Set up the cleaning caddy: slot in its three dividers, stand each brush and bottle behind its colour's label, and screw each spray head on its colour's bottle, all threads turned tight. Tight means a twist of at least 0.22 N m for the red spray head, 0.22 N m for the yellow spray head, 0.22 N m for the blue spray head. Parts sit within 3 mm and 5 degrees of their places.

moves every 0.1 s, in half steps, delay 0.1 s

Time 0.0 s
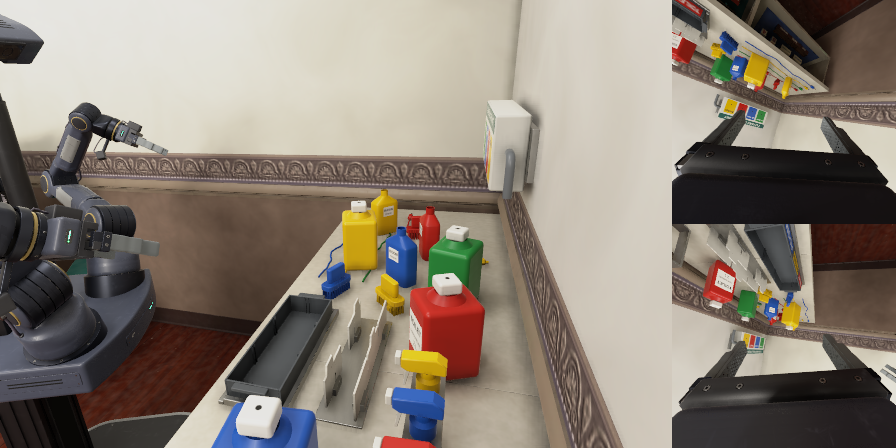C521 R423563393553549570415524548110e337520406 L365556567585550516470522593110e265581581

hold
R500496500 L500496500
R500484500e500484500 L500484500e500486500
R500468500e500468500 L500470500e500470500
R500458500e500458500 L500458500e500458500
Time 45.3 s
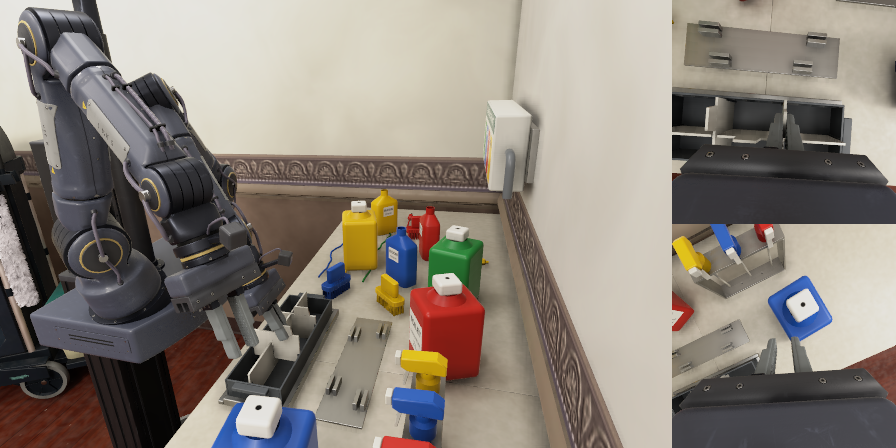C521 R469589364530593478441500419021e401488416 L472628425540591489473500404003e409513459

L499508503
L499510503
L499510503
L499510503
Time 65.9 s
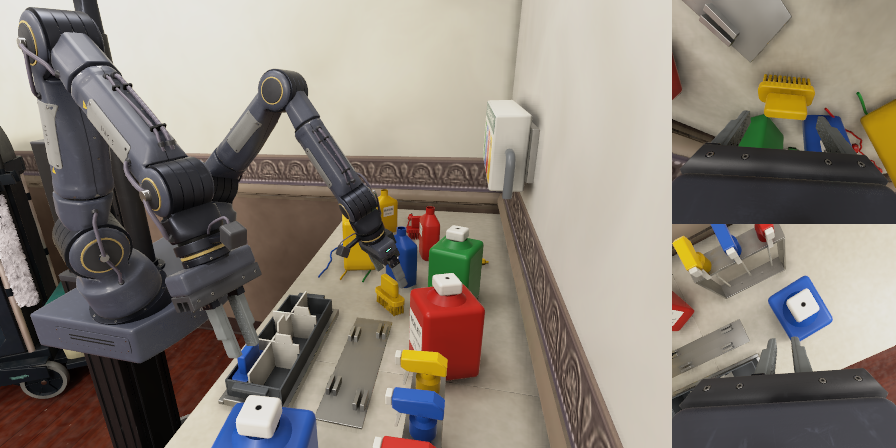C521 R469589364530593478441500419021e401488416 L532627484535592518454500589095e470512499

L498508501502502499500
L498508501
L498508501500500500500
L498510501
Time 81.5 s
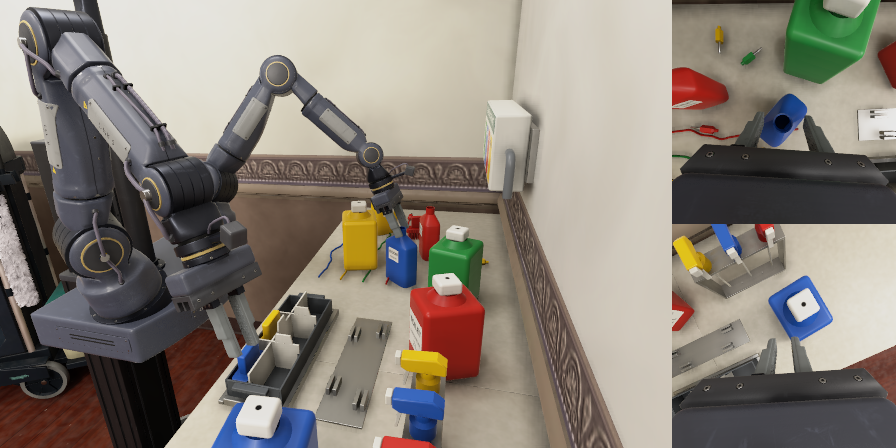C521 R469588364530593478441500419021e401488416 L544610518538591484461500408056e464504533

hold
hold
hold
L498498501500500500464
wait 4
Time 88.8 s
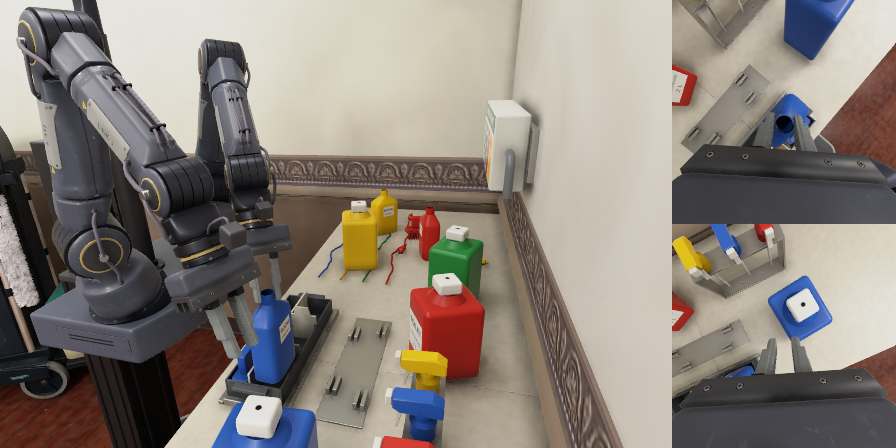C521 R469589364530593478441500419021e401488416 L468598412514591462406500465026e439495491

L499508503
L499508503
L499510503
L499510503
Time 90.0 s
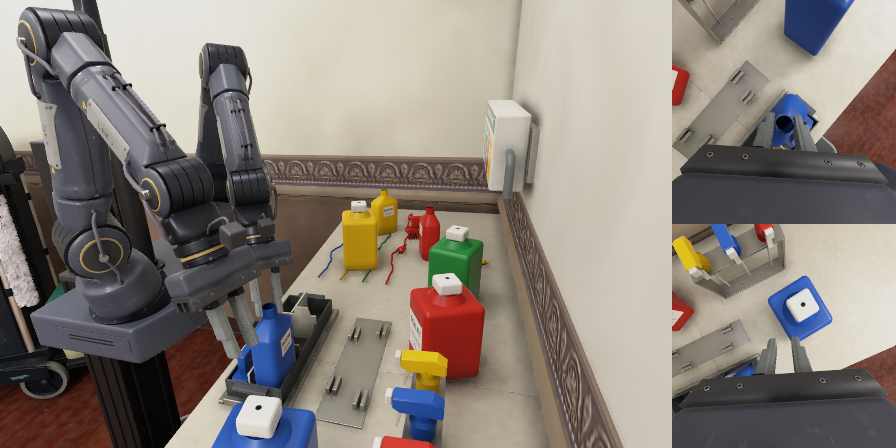C521 R469589364530593478441500419021e401488416 L468605412514591462406500465026e441498487

L499508503
L499510503
L499510503
L499510503
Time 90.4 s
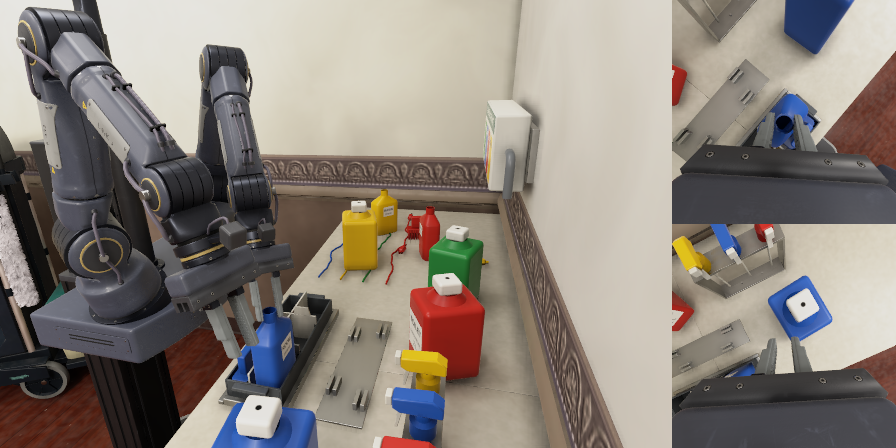C521 R469589364530593478441500419021e401488416 L468608411514591462406500465026e441498486

L499508503
L499506503
L499504503
L499504503
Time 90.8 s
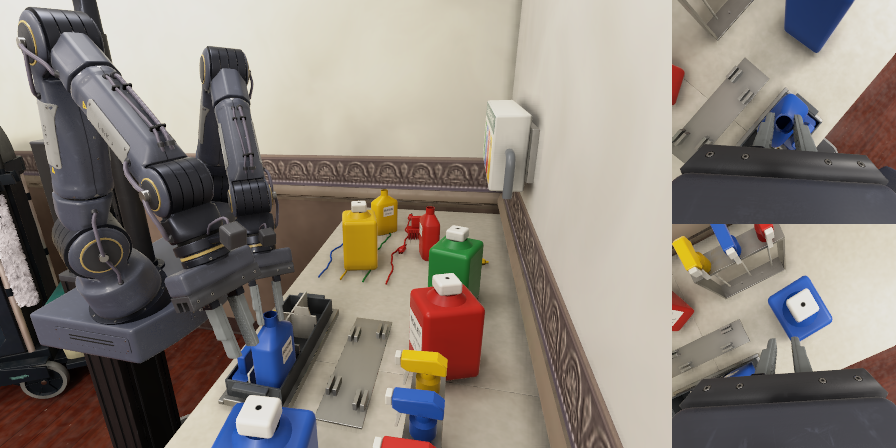C521 R469589364530593478441500419021e401488416 L468610411514591462406500465026e442499485

L497506503
L499498503
hold
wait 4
L499498503500500500517
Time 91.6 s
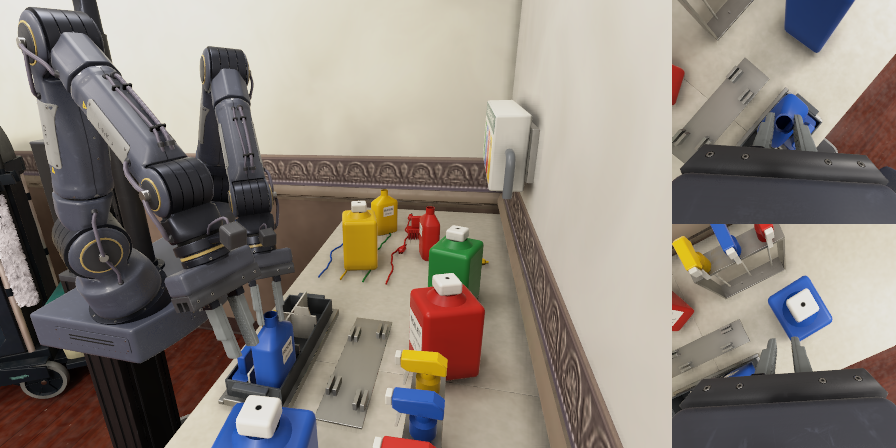C521 R469589364530593478441500419021e401488416 L468610411514591462406500465026e442499485

L497498503
hold
hold
hold
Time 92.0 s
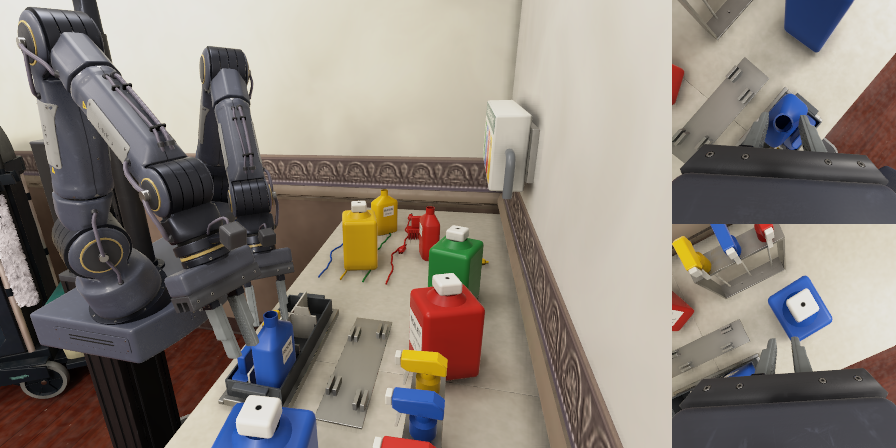C521 R469589364530593478441500419021e401488416 L468610412514591462406500465043e442499485

L498492501
L498478501
L500462504
L502450510497498499500
L509450529497496499500
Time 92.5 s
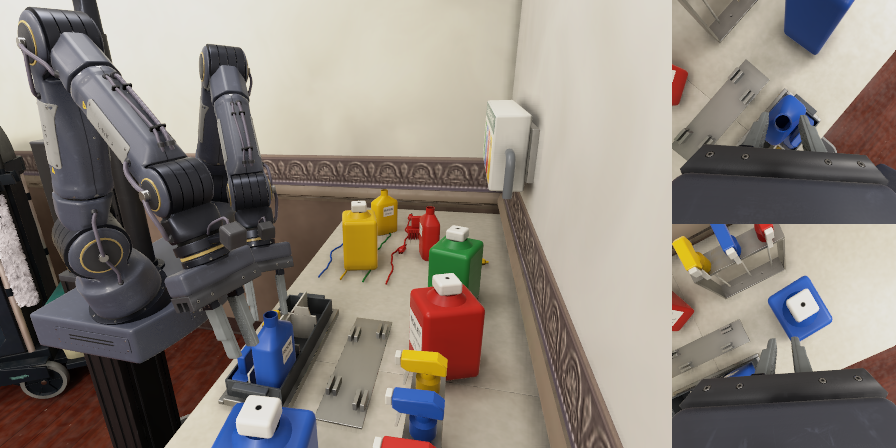C521 R469589364530593478441500419021e401488416 L468605412514591462406500465043e441498487

L519460557500492500500
L531470584500488500500
L537476606500486500500
L541482617500482500500
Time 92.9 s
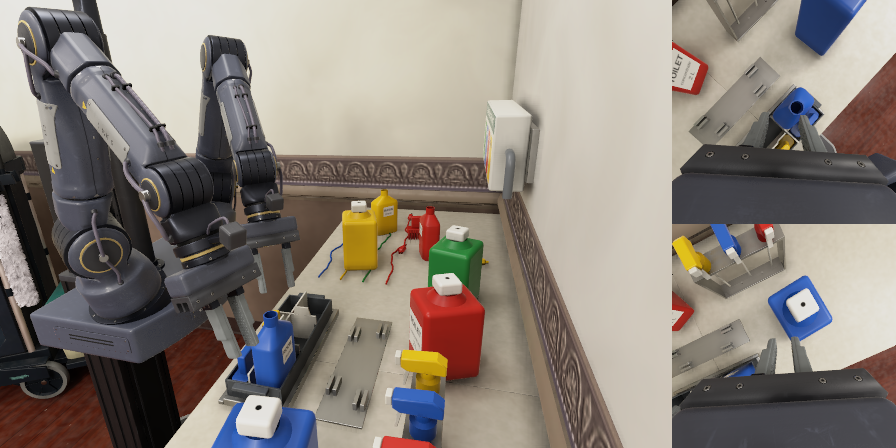C521 R469589364530593478441500419021e401488416 L471597420516591462408500461043e439493500

L540488615500480500513
L541490617500476500500
L543490616500472500500
L542492613500470500500
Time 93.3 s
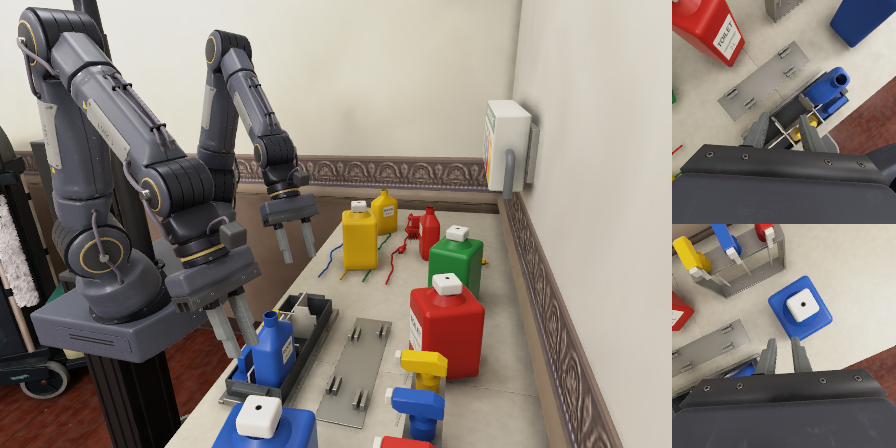C521 R469589364530593478441500419021e401488416 L480594444521591464414499449043e436489518

L542492613502468499500
L539494611501464497500
L538494610499462498500
L540494609499458498500
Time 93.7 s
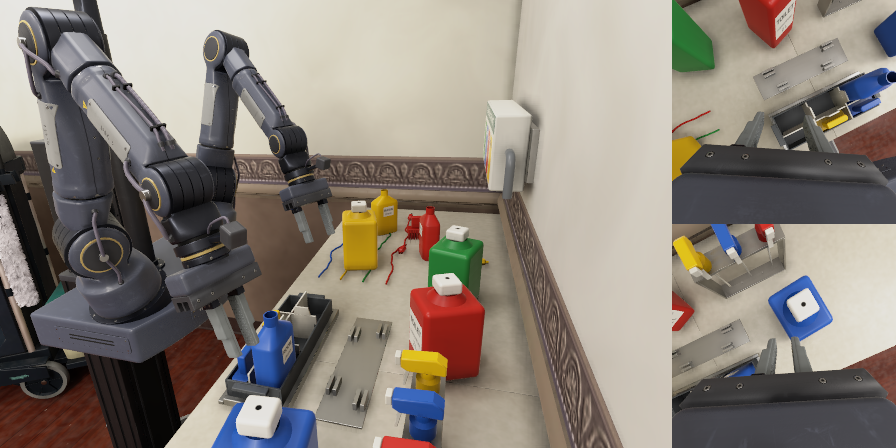C521 R469588364530593478441500419021e401488416 L490592469529591469428499431056e431489532

L539494607502456499500
L539494605502456499500
L538496603501456497500
L537496606501452497500
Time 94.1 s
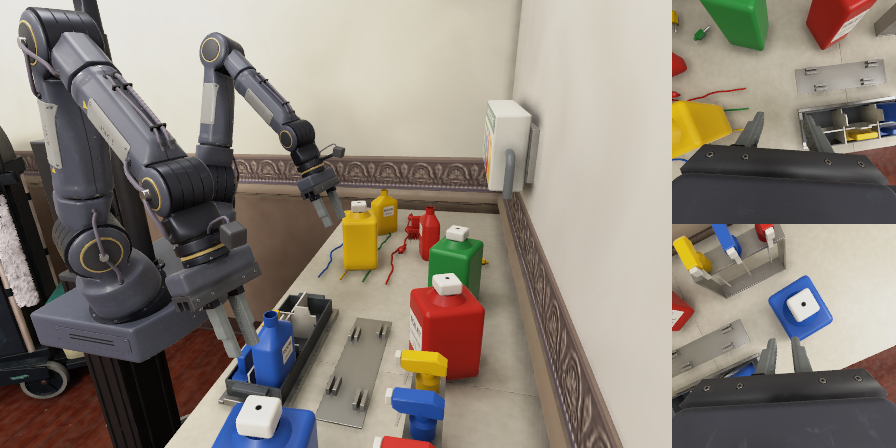C521 R469588364530593478441500419021e401488416 L499591495538590481457499410056e426489541

L536496604499452498500
L536496604501452497500
L536498604501452497500
L535498606501454497500
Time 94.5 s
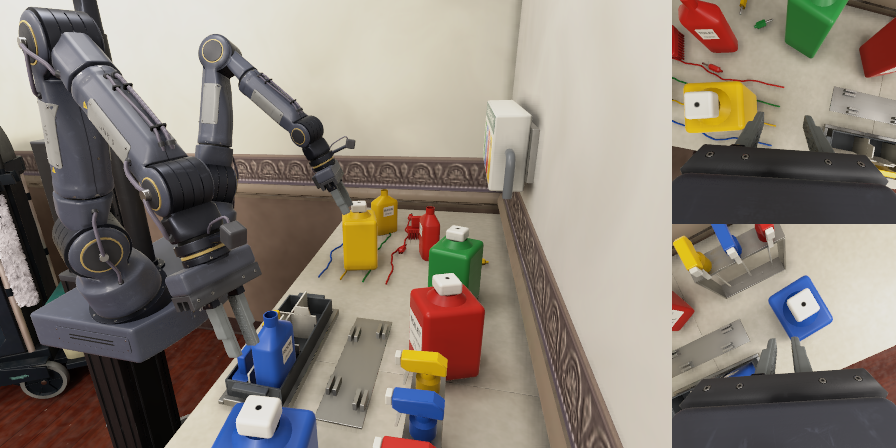C521 R469588364530593478441500419021e401488416 L507591518543590495490499400056e425490544

L535500606502454499500
L533500607502454499500e531496467
L532502605501458497500
L536502608501460497500
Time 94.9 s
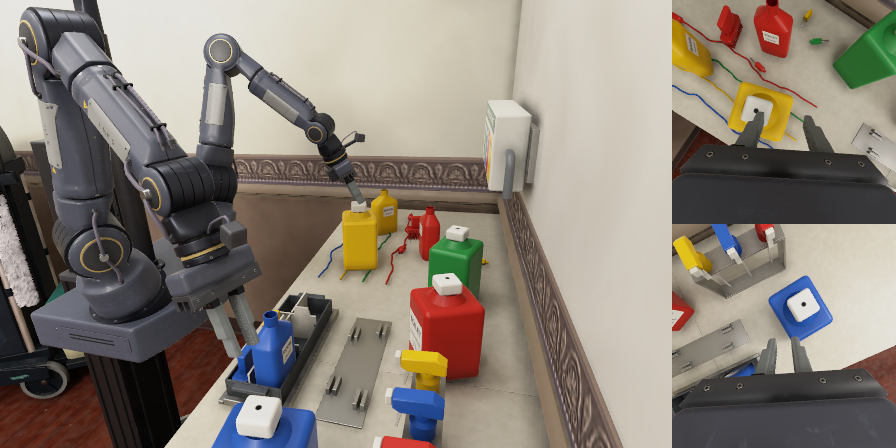C521 R469588364530593478441500419021e401488416 L515591541543590511525500403056e429490540

L535504611502460499500
L534506609502464499500
L535508611501466497500
L535510611501470497500
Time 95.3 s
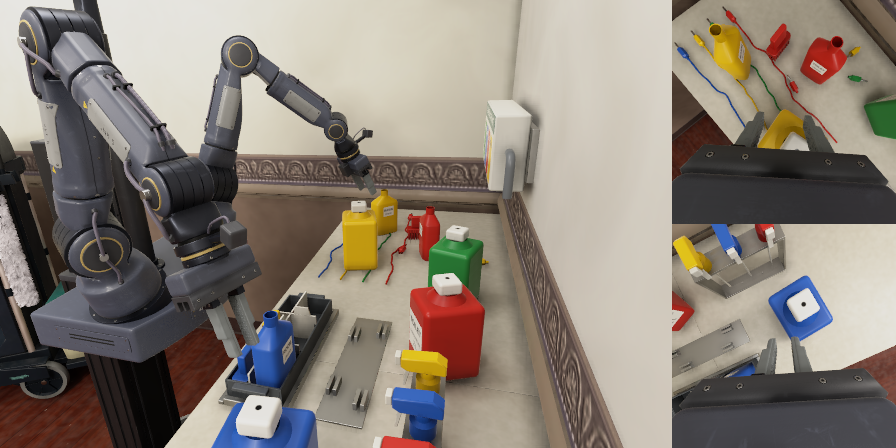C521 R469588364530593478441500419021e401488416 L523592564538589524552500415056e441492535

L536512615501472497500
L538514614502476499500
L539516616500478500500
L536520610499482498500
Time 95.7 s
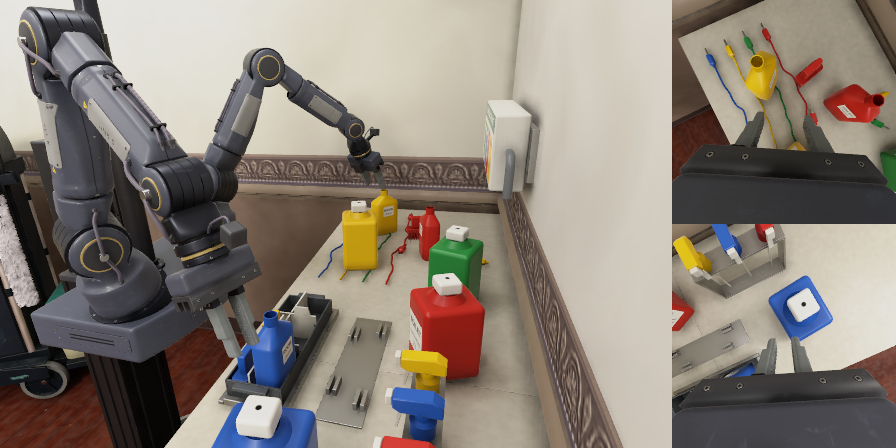C521 R469588364530593478441500419021e401488416 L531595589533589532569500428056e455499538

L532522603501486497500
L526522588502488499500
L519522563502492499500
L511516536501496497500
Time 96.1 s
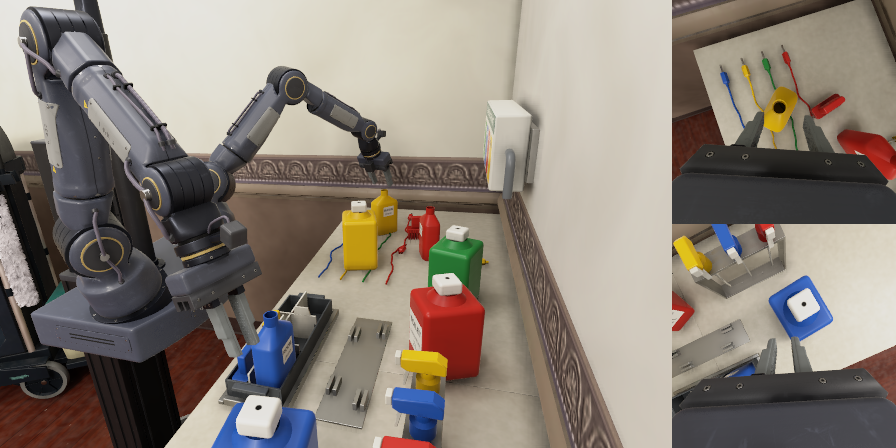C521 R469588364530593478441500419021e401487415 L539600612529589535577500437056e468511547

L504510518
L501502504500498500500
L498500501
hold
